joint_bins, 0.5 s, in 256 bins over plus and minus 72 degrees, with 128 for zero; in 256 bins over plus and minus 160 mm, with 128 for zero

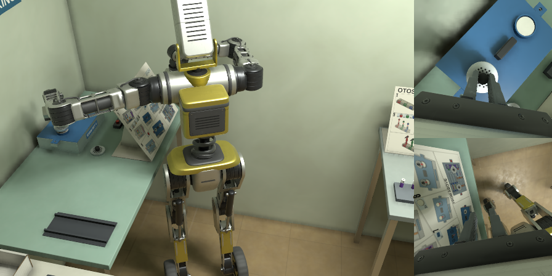R joints 86 8 -83 111 -92 97 -53, 300 40 1021, 0 0 -100, -40 -92 0, 26. L joints 86 110 -103 100 -89 49 -7, 322 581 940, 41 3 -91, 7 -100 0, 20. Torso joints 460. Base. Camera -1438 293 2105, 78 -17 -61, -23 -97 -1

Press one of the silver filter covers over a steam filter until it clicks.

128 128 128 128 128 128 128 60 127 128 126 128 127 124 128 1 128 128 128 128
